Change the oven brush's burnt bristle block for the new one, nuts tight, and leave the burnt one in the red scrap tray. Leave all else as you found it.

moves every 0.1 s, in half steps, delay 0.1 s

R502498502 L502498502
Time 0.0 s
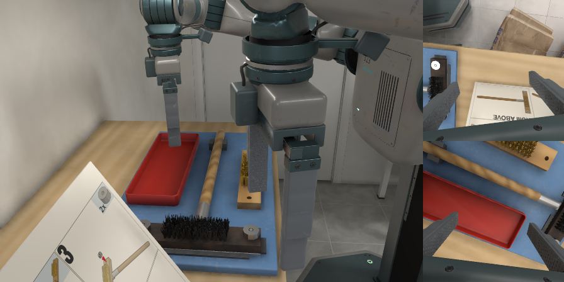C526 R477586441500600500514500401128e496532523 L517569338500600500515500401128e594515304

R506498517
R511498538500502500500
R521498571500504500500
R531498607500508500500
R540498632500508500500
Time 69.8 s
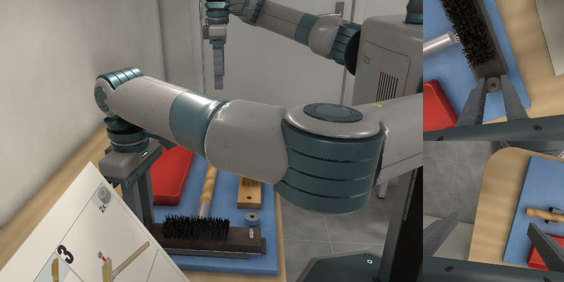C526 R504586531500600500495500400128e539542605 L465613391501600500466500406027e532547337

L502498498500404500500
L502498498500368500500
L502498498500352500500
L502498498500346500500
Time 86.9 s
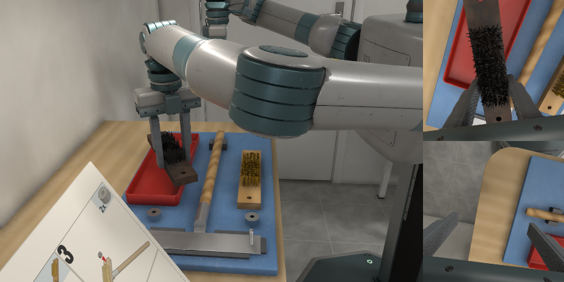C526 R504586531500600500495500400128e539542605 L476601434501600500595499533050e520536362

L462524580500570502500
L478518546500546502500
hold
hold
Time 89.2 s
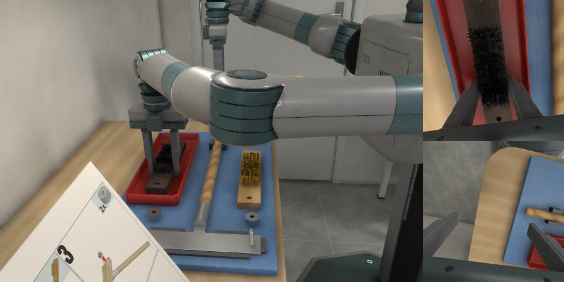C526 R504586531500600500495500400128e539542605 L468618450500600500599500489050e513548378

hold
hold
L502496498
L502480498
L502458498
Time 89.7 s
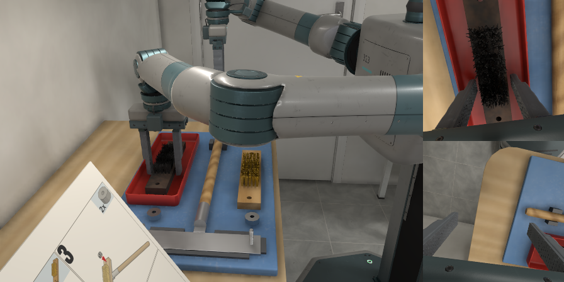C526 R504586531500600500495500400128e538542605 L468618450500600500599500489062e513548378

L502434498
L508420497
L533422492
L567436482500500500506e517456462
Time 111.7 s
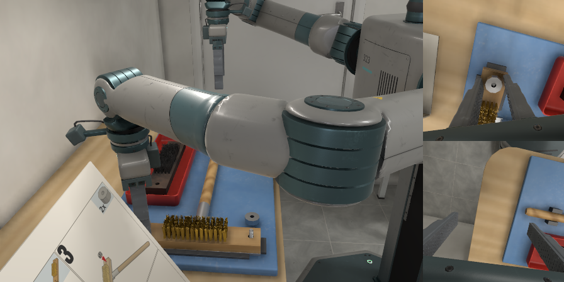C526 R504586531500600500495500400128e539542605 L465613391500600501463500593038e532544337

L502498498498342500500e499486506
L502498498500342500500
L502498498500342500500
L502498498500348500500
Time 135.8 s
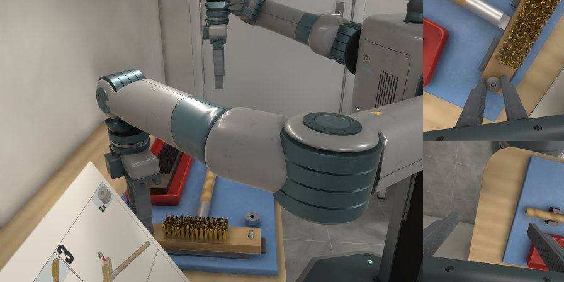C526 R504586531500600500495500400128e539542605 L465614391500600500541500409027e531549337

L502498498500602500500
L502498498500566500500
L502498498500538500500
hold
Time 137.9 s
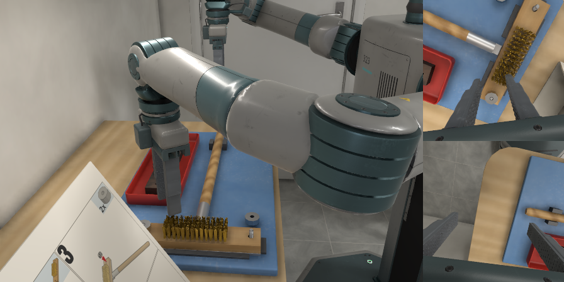C526 R504586531500600500495500400128e539542605 L481602394499600499550500414045e537542331

L647506532502392498500e536484466
L647516532502392498500e532486472
L641526530502396498500e527490477
L614532524502408498500
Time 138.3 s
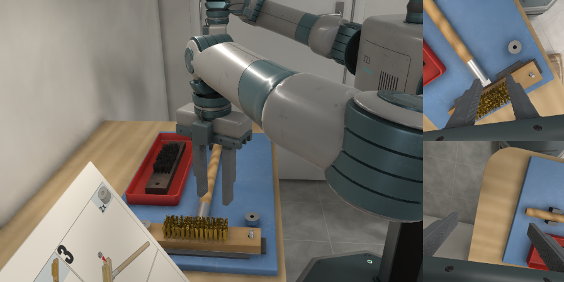C526 R504586531500600500495500400128e539542605 L502603399499600499589501454045e543539325

L583536516502424496500
L547528510500450496500
hold
L510506501500488498500
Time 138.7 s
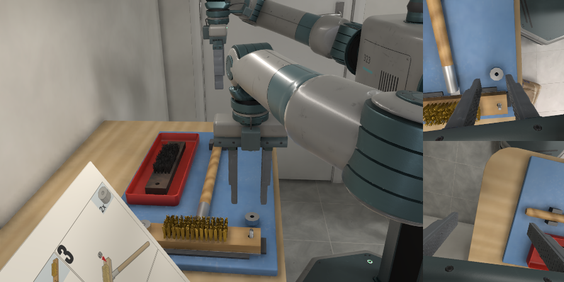C526 R504586531500600500495500400128e539542605 L517608402499600500600501496045e546539323

hold
hold
hold
L502526500
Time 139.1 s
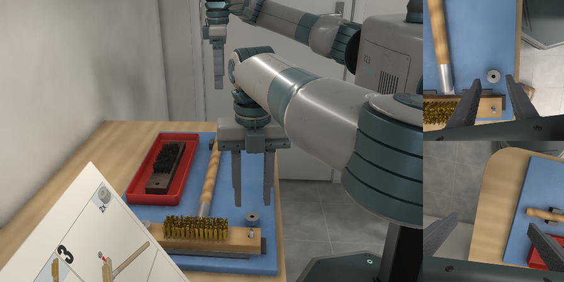C526 R504586531500600500495500400128e539542605 L518609403500600500600500502045e546540323

L502550500
L504566499
L504564499
L504544499
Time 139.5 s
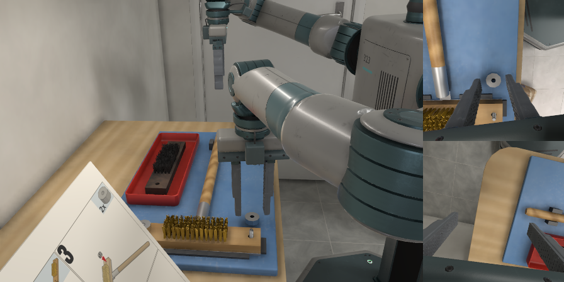C526 R504586531500600500495500400128e539542605 L518616403501600499600499502045e545543323

L502524500
hold
hold
hold
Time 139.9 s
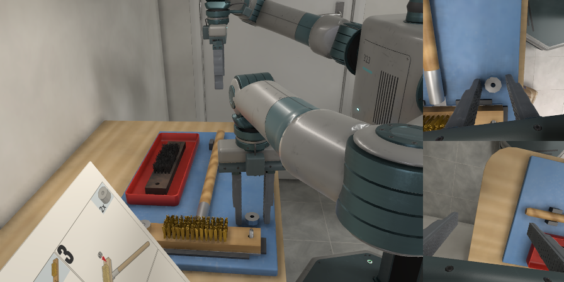C526 R504586531500600500495500400128e539542605 L518620403500600500600500502045e544547322

hold
L502498498500500500472
hold
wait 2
L502480500502488502500
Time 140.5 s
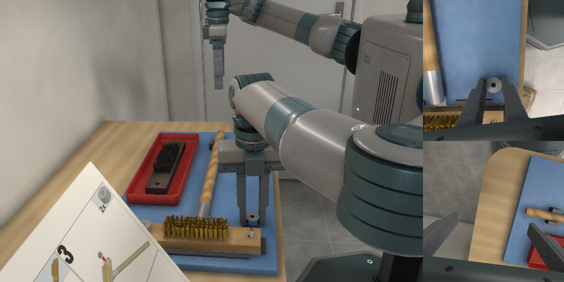C526 R504586531500600500495500400128e539542605 L518620403501600500600499502027e544547322

L502448500502466502500
L502430498500432502500e510450497
L500434496500400500500e510450499
L501450490500376500500e512456500
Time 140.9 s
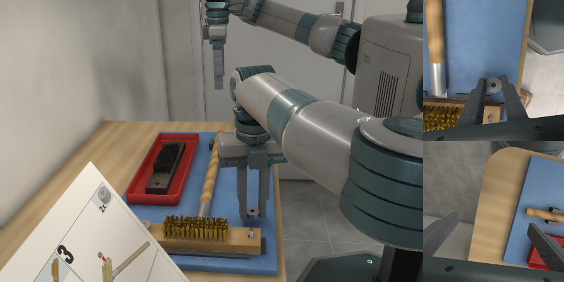C526 R504586531500600500495500400128e539542605 L518615402500600500599500515027e545544322

L498464482500364500500e517468492
L500472472500360500500e524472487
L498476466500358500500e529478481
L499482462500356500500e533480476
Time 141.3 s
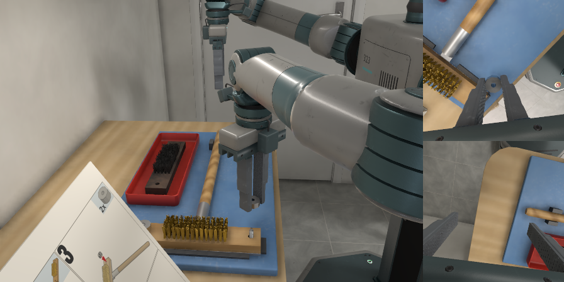C526 R504586531500600500495500400128e539542605 L518608400500600500568500574027e548537321

L497486459500354500500e533482478
L497490457500354500500
L497494457500356500500
L497496457498356500500
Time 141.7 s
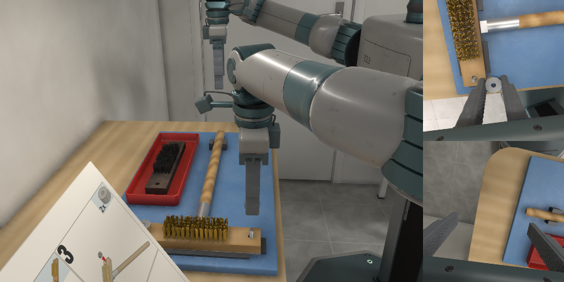C526 R504586531500600500495500400128e539542605 L517606394500600500498500600027e553534318

L497500457498356500500e529492481
L499504460498354500500e526492483
L498508468500354502500e522492489
L501512478500366502500e515496490
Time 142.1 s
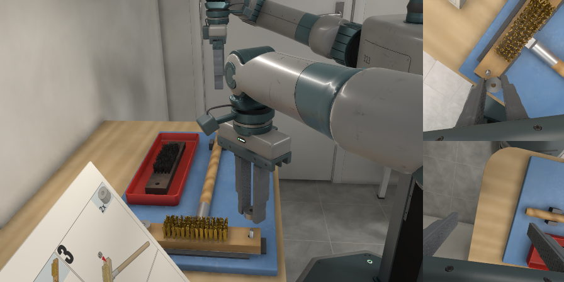C526 R504586531500600500495500400128e539542605 L516606388500600500429500571027e558533314

L500518486500384500500e507500495
L501516494500414500500
L500512498500448500500
hold
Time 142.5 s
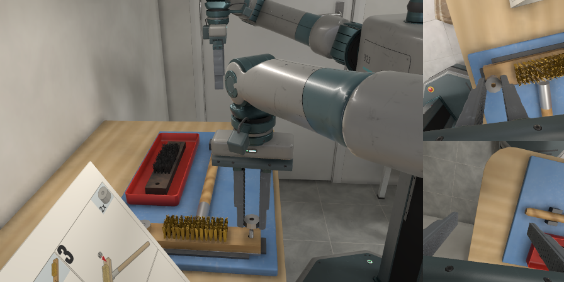C526 R504586531500600500495500400128e539542605 L516608385500600500401500514027e560533313

L502500500
hold
L502498498500498500500
hold
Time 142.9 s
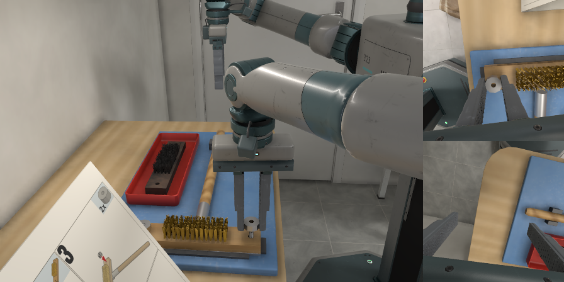C526 R504586531500600500495500400128e539542605 L516609385500600500400500503027e560533313

L502498500
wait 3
L502500500
L502504500
L502508500
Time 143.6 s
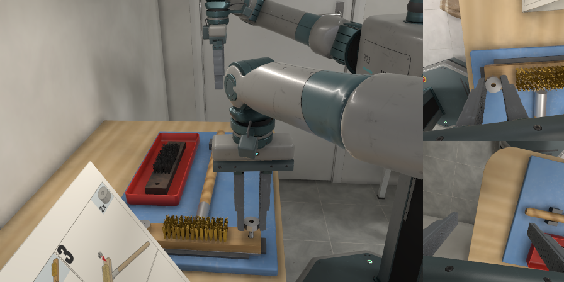C526 R504586531500600500495500400128e539542605 L516609385500600500400500502027e560533313

L502512498
L502514498
L502514498
L502512500
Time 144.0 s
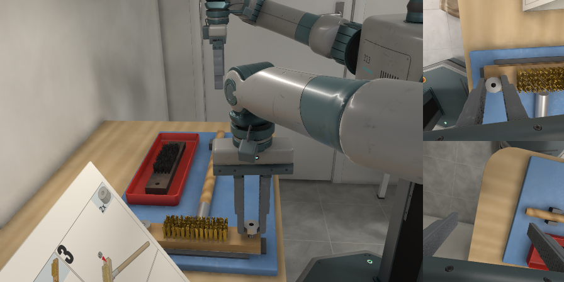C526 R504586531500600500495500400128e539542605 L516611385500600500400500502027e560534313

L502508500
hold
hold
hold
L502500500500546500500
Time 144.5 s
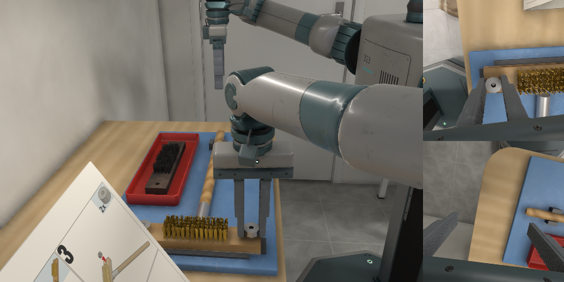C526 R504586531500600500495500400128e539542605 L516613385500600500400500502027e559535313

L502500500500592500500e498510498
L502500500500632500500
L502500500500650500500e496514500
L502500500500656500500
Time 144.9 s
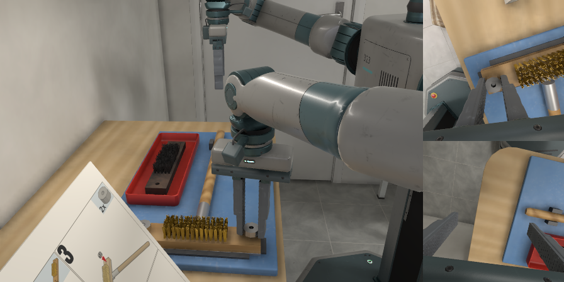C526 R504586531500600500495500400128e539542605 L516613385500600500407500537027e559536313

L502500500500658500500e498510498
L502500500500658500500
L502500500500658500500
L502500498500658500500e498514498
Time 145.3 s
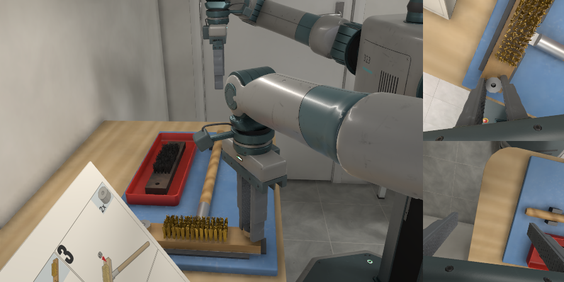C526 R504586531500600500495500400128e539542605 L516613385500600500464500593027e559538312

L502500498500658500500
L502500498500658500500
L502500498500658500500e498510500
L502500498500658500500
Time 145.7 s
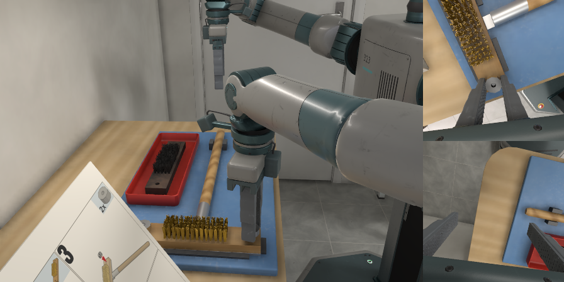C526 R504586531500600500495500400128e539542605 L516613385500600500544500590027e559540312

L502500500500658500500
L502500500500658500500
L502500498500660500500e496512501
L502500498500660500500
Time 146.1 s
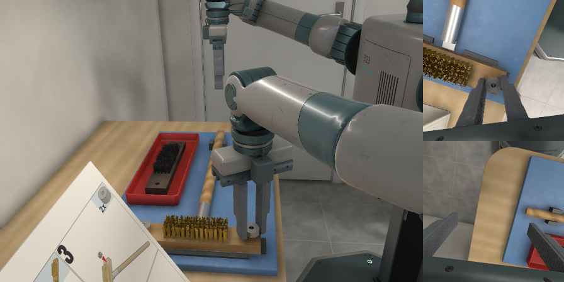C526 R504586531500600500495500400128e539542605 L516613385500600500596500527027e559542312

L502500498500660500500
L502500498500658500500e496512501
L502500498500658500500
L502500498500658500500
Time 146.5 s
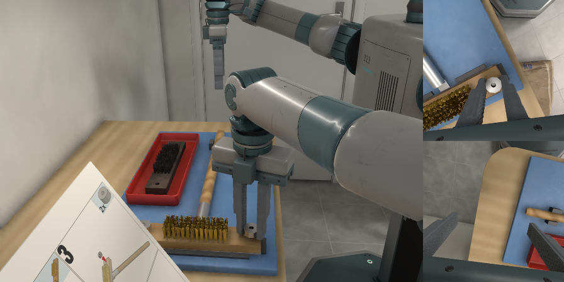C526 R504586531500600500495500400128e539542605 L516613385500600500585500447027e559544312

L502500498500658500500e496512501
L502500498500658500500
L502500498500658500500e496506503
L502500498500658500500
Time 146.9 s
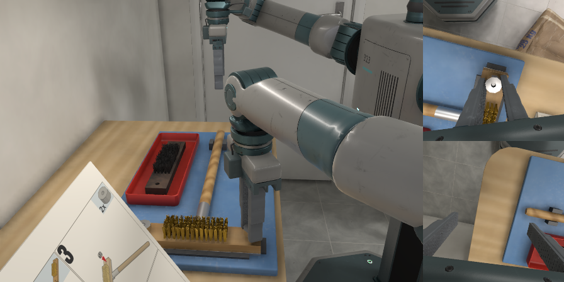C526 R504586531500600500495500400128e539542605 L516613385500600500518500402027e558545311

L502500500500652500500
L502500500500614500500
hold
hold
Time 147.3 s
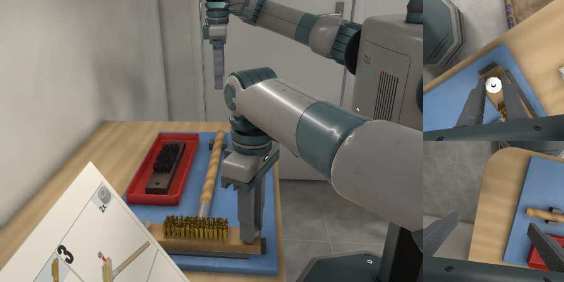C526 R504586531500600500495500400128e539542605 L516613385500600500443500418027e558547312

hold
hold
hold
L502500498500500500511
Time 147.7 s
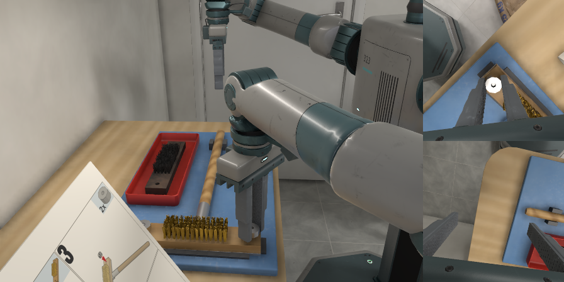C526 R504586531500600500495500400128e538542605 L516613385500600500433500426027e558547312

hold
hold
L502498500
L502498500500494500500
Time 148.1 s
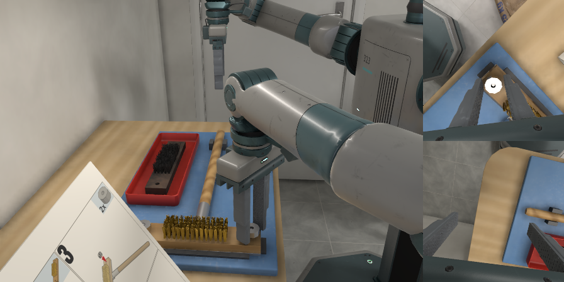C526 R504586531500600500495500400128e538542605 L516613385500600500433500426038e558547311

L502498500500454500500e500492500
L502498500500410500500
L502498500500372502500
L502498500500352500500e500488502
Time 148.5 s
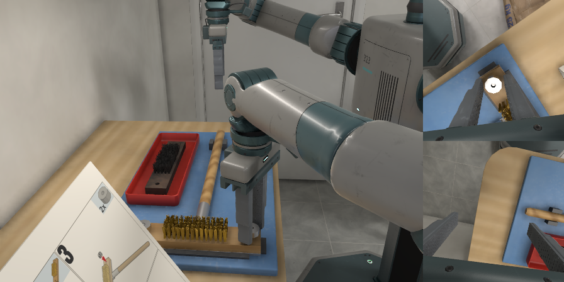C526 R504586531500600500495500400128e538542605 L516613385500600500454500411038e558547312

L502498500500346500500
L502498498500342500500
L502498500500342500500e500488502
L502498500500342500500
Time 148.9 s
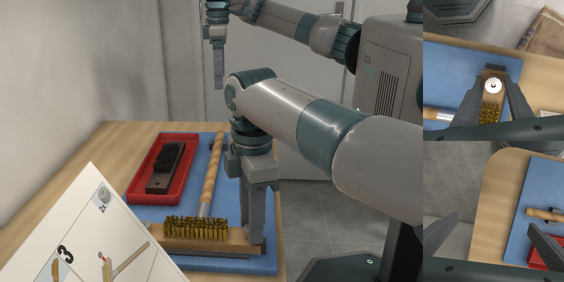C526 R504586531500600500495500400128e539542605 L516613385500600500532500405038e558545312

L502498500500342500500
L502498500500342500500e500490502
L502498498500342500500
L502498498500342502500
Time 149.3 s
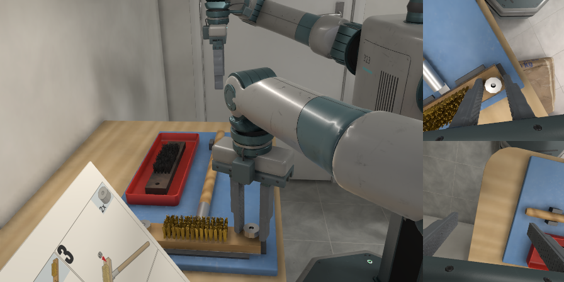C526 R504586531500600500495500400128e539542605 L516613385500600500592500460038e558543312

L502498500500342502500e500490502
L502500500500342500500
L502498500500340500500e500484502
L502498500500340500500
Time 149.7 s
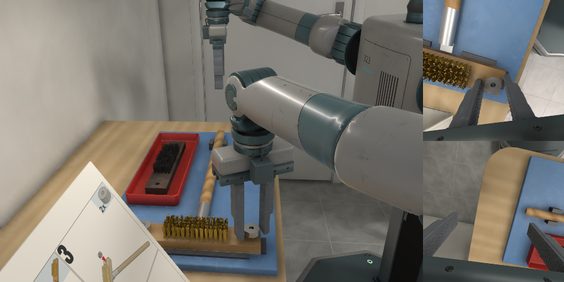C526 R504586531500600500495500400128e538542605 L516613385500600500591500541038e559542312

L502498500500342500500
L502498498500342500500e500488504
L502498498500342500500
L500498498500342502500
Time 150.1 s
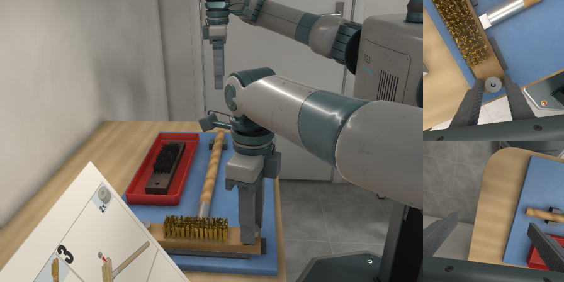C526 R504586531500600500495500400128e539542605 L516613385500600500530500595038e559540312

L502498500500342502500e500486504
L502498500500342500500
L502498500500342500500
L502500500500342500500e497484506
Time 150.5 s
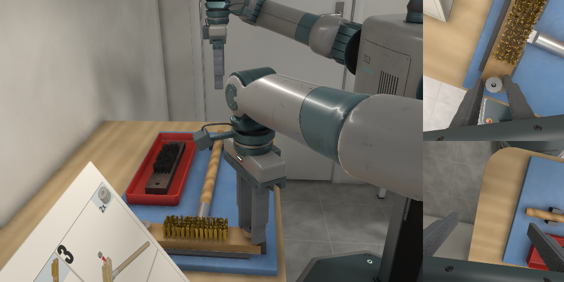C526 R504586531500600500495500400128e539542605 L516613385500600500450500586038e559538312

L502500500500340500500
L502498500500348500500
L502498500500388500500
L502498500500434500500
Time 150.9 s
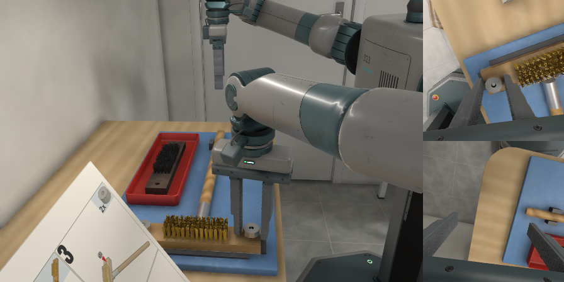C526 R504586531500600500495500400128e539542605 L516613385500600500402500522038e559536313

hold
L502498500500490500479
hold
hold
